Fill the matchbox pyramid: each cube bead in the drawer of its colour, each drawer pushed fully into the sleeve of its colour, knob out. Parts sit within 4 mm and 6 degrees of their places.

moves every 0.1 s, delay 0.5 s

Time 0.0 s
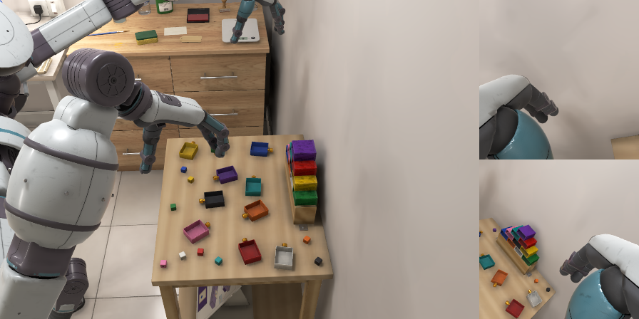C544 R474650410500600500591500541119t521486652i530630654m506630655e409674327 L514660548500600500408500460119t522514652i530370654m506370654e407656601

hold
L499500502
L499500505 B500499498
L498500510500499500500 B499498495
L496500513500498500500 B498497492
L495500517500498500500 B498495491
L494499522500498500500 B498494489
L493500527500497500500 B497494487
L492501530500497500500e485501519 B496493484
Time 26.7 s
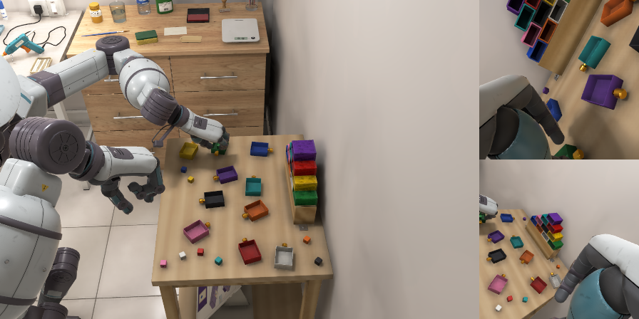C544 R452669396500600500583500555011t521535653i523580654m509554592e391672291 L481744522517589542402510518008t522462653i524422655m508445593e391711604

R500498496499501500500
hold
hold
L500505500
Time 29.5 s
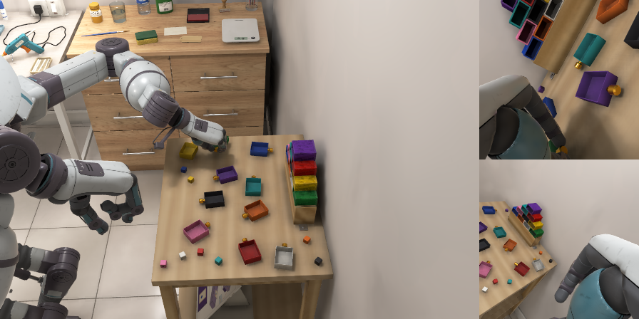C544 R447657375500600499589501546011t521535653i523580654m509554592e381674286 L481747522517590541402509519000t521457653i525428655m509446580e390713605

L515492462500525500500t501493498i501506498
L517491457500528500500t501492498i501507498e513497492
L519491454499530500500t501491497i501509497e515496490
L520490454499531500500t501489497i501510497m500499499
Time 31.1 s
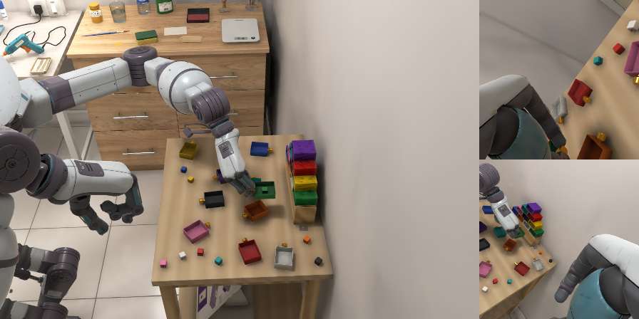C544 R447657375500600499589501546011t521535653i523580654m509554592e381674286 L509733463548588497491508599000t520456652i524428655m509444579e419709583

Lt501495499i500505499
Li501505498
Lm500500501
L502500501497501499500
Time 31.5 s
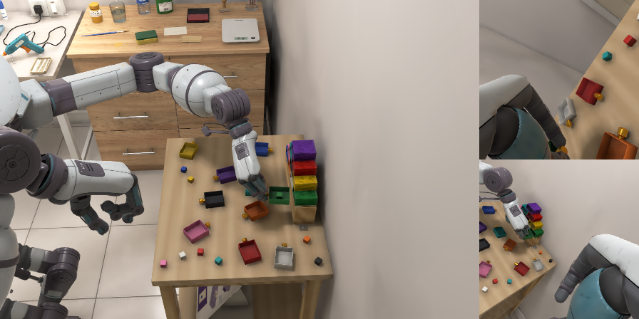C544 R447657375500600499589501546011t521535653i523580654m509554592e381674286 L518732460547588493498509600000t520456652i524428655m509444579e425709575

L505499502494501499500
L506500502495500500500t502494498
L505500501
L504500502
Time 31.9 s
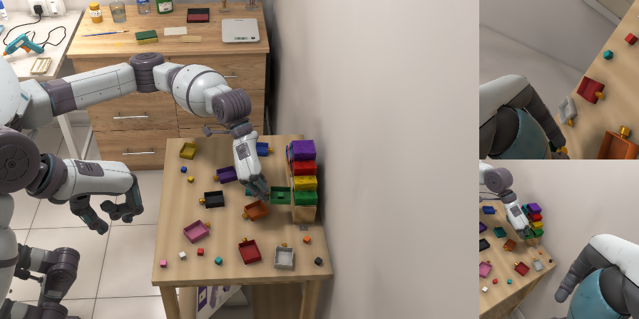C544 R447657375500600499589501546011t521535653i523580654m509554592e381674286 L518732460547588493498509600001t520457653i524428655m509444579e426709575

L503500503500499500500t501495499
L503500499500496500500
L503500495500493500500
L502500495500494499500
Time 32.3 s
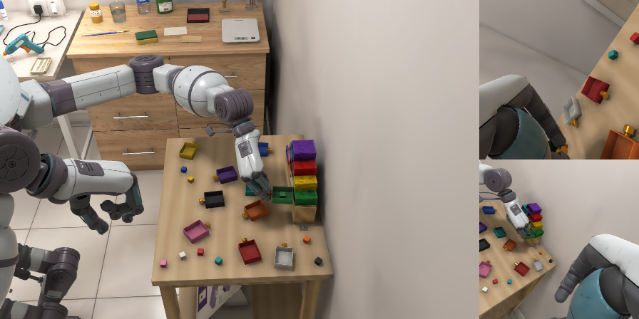C544 R447657375500600499589501546011t521535653i523580654m509554592e381674286 L520732461548587488499515599001t521457653i524428655m509444579e425712576

hold
hold
hold
hold
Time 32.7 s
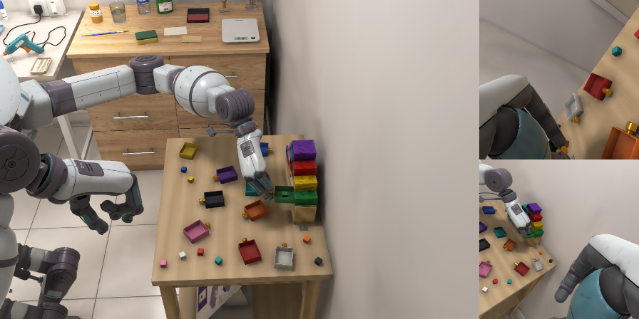C544 R447657375500600499589501546011t521535653i523580654m509554592e381674286 L521732461548587489496515599001t521457653i524428654m509444579e425712575

L504501497500497500500
L509501496501495499500
L514501497501496499500e506494493
L518500500
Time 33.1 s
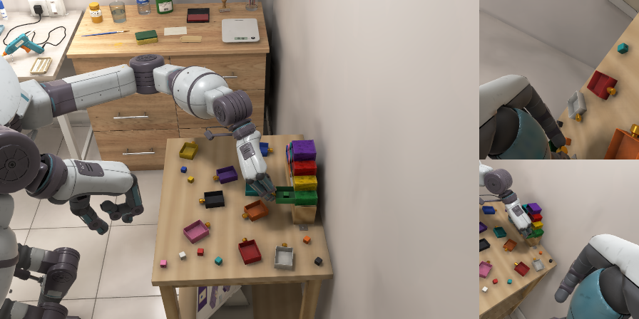C544 R447657375500600499589501546011t521535653i523580654m509554592e381674286 L522732460549587491491515599001t521457653i524428654m509444579e425711575

L519499501
L517500500t501493498
L514500500t501494498
L511500501t500496499i500504499
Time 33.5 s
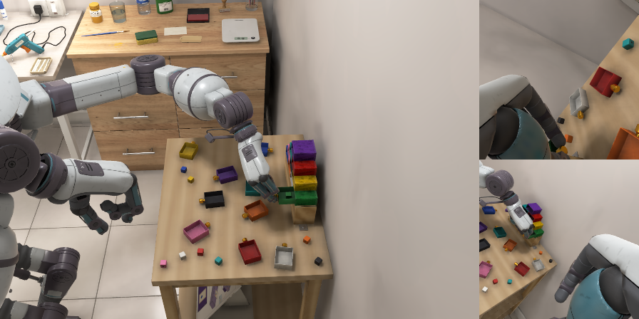C544 R447657375500600499589501546011t521535653i523580654m509554592e381674286 L524733459550586494487514598001t521457653i524428654m509444579e426711574

L508500501t500499500i500501500
L505500500t500501500i501500500
Li500500499
Lt500501500i500499500
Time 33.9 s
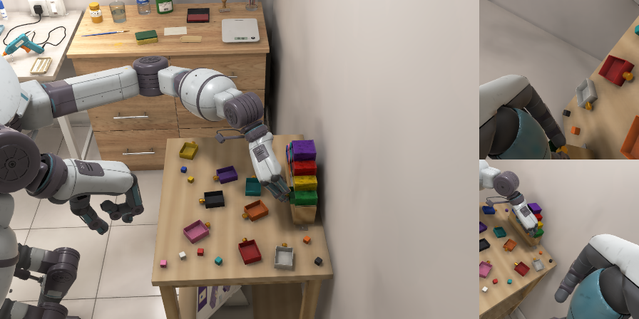C544 R447657375500600499589501546011t521535653i523580654m509554592e381674286 L532733459550587495486514598001t521457653i524428655m509444580e429710570

Lt500501500i499498500
Lt500503500i499496500
Lt500506500i499495500m500501503
Lt500507500i499495500m500500505
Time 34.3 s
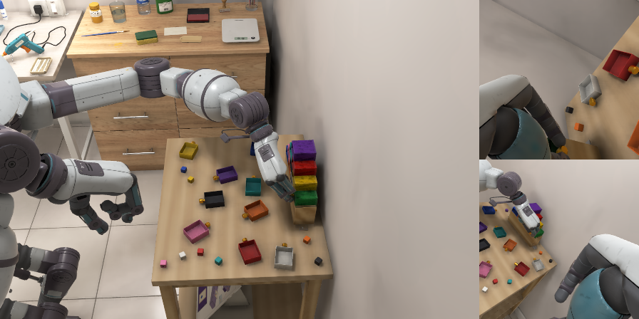C544 R447657375500600499589501546011t521535653i523580654m509554592e381674286 L534732459550586495486514598002t521458653i525427655m509444580e430710568

Lt500503500i499495500m500501508
Li499495501m500499505
Lt501499500m500502506
Li499496501m500501505
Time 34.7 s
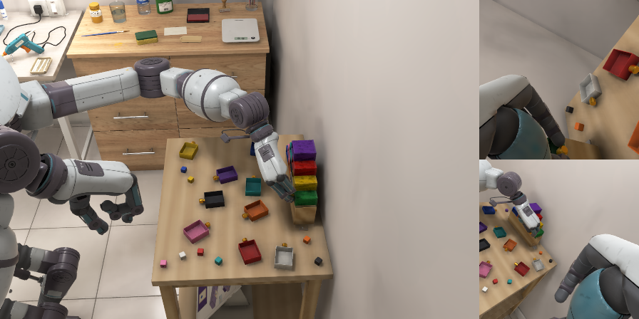C544 R447657375500600499589501546011t521535653i523580654m509554592e381674286 L535733459550586495486514598005t521460653i524425654m509444580e430710568

hold
L501499500m500500503
L497494500
L492486499500499500500
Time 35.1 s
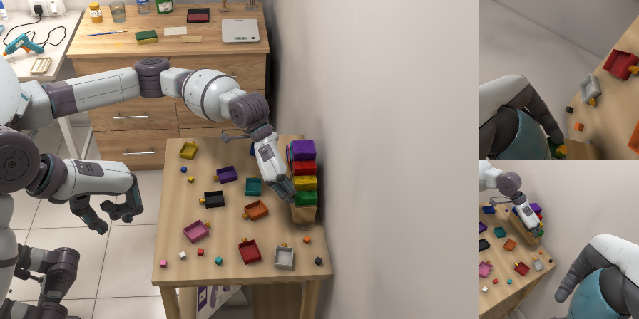C544 R447657375500600499589501546011t521535653i523580654m509554592e381674286 L534733460550586495486514598012t521464653i523420655m509444587e430710568

L486473498500495500500i500501500e499482505
L484463495500490502500i500502500e500474504
L491458491500481504500
L501461487500473507500
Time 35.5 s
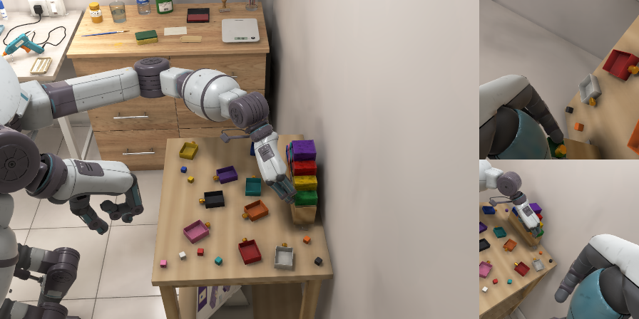C544 R447657375500600499589501546011t521535653i523580654m509554592e381674286 L534732460550586495486514598011t521464653i523419655m509446592e430710568

L509462485499467508500i500501500
L513463485498464508500e519462463
L513466485497462507500e519462457
L512471486496462506500e518467454
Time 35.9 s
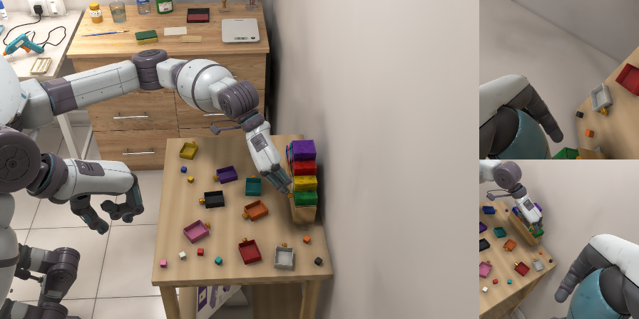C544 R447657375500600499589501546011t521535653i523580654m509554592e381674286 L530722459550587498479514597011t521464653i523418655m509446593e430704570

L512481487495463506500e515476456
L513492487494463505500e514482455
L513504488494462504500e513487454
L512513488494462503500
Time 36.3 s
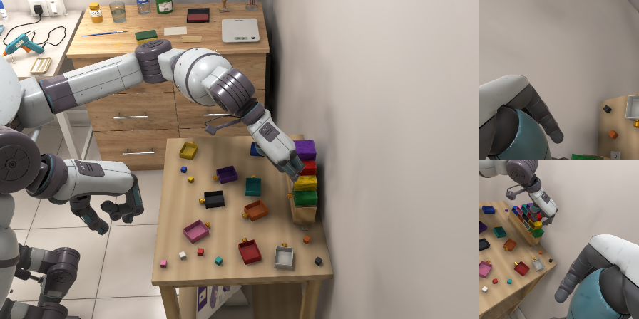C544 R447657375500600499589501546011t521535653i523580654m509554592e381674286 L532705454533593517433511573011t521464653i523419655m509446593e437689559

L512524488493463502500
L511535489492463502500
L511545490492463500500e510520461
L511551489493463499500e508522460
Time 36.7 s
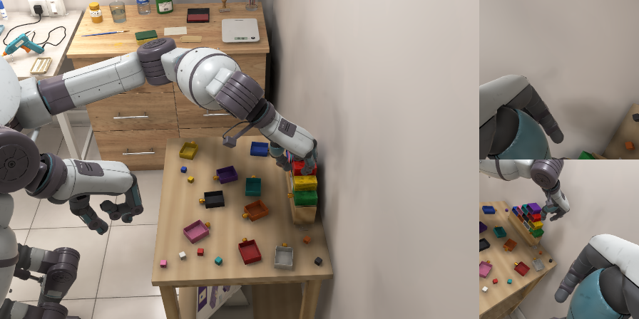C544 R447657375500600499589501546011t521535653i523580654m509554592e381674286 L536698448513597522404507526011t521464653i523420655m509446593e444678540

L510552489493464498500e506525461
L509551490494466497500e504527462
L506551492495474498500e502530471
L504549495497483498500e502527480
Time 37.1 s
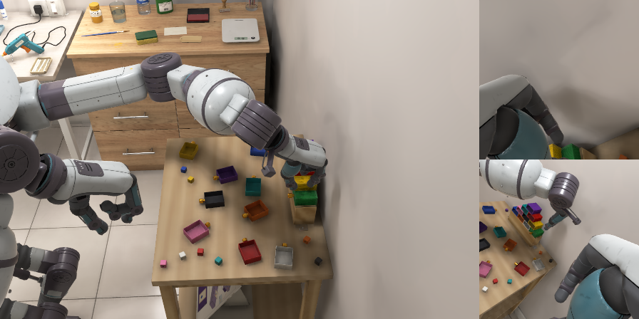C544 R447657375500600499589501546011t521535653i523580654m509554592e381674286 L541709444500599513404503471011t521464653i523420655m509446593e449680523

L502538498499491499500
L500525500
L500511500
L499504500500500500500
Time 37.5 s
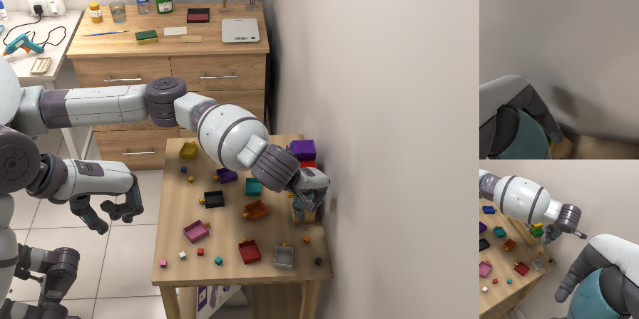C544 R447657375500600499589501546011t521535653i523580654m509554592e381674286 L545730439499600502430500428011t521464653i523420655m509446593e452690507

hold
L500501499
hold
L501505499
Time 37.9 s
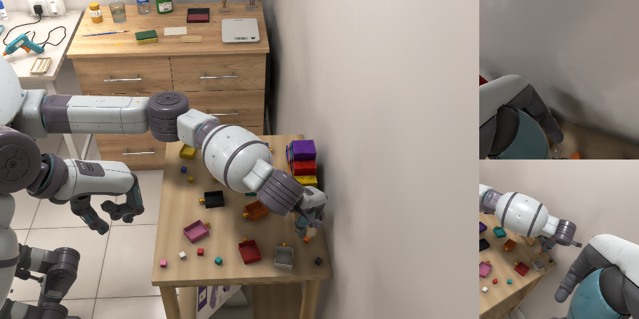C544 R447657375500600499589501546011t521535653i523580654m509554592e381674286 L546743438500600500439500421011t521464653i523420655m509446593e452699502

L502509498
L502513497
L502515497i501503500
L501514498t500496501i501506500
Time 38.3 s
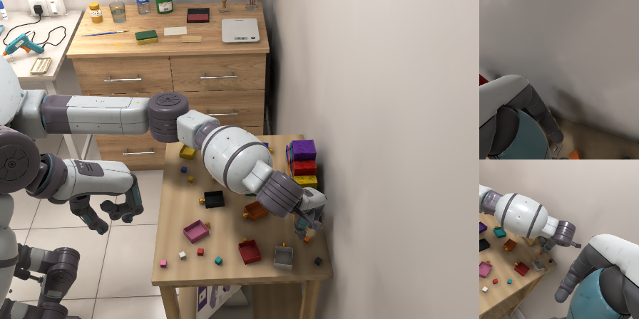C544 R447657375500600499589501546011t521535653i523580654m509554592e381674286 L546744438500600500439500421011t521464653i523420655m509446593e452700502

L500511500t500493501i501506500
L500506501t500496500i501506500
Lt500495500i500504500
Lt500497499i500504499m500500499
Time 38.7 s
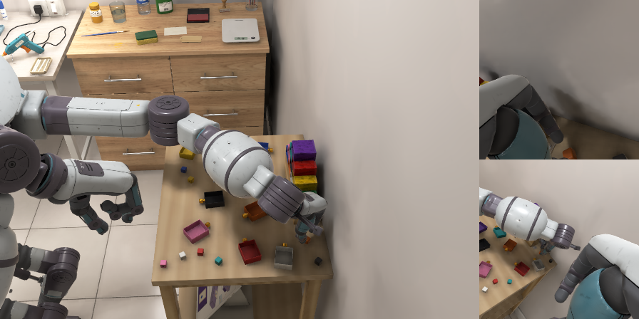C544 R447657375500600499589501546011t521535653i523580654m509554592e381674286 L546748437500600500439500421011t521464653i523420655m509446593e452701501

Lt501493498i501506498m500500497
Lm500501496
Lt500492498i501507498m500500496
Lm500500496
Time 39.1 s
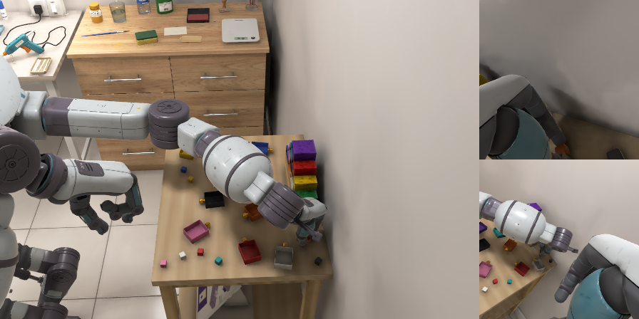C544 R447657375500600499589501546011t521535653i523580654m509554592e381674286 L547752437500600500439500421003t521460654i524426656m509446593e452704500

Lm500500496
L500498500
L500492500t501493498i501508498m500500496
L500483500
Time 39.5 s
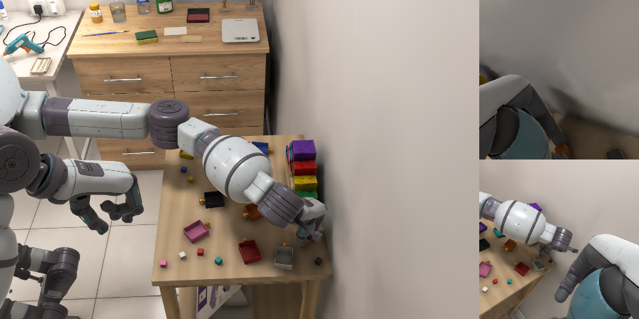C544 R447657375500600499589501546011t521535653i523580654m509554592e381674286 L547752437500600500439500421001t522458653i524426655m509447590e452704500

L498468501500501500500e501480503
L496454503500503500500m500499498e501473508
L492444507500507500500e500470518
L487443510500510500500e499472525
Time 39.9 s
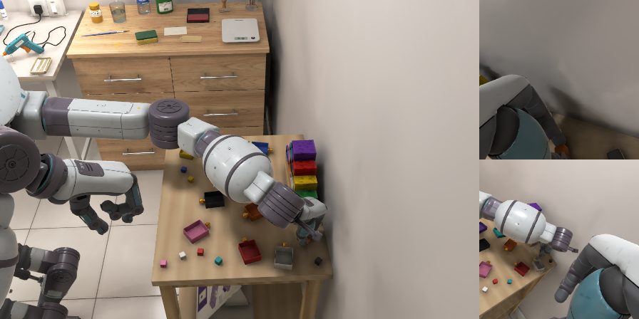C544 R447657375500600499589501546011t521535653i523580654m509554592e381674286 L547752437500600500439500421001t521458653i524426655m509446585e452704500

L483443514500513500500e496464536
L479446516500516501500e493462542
L475451520500520501500e491469548
L473460523500522501500
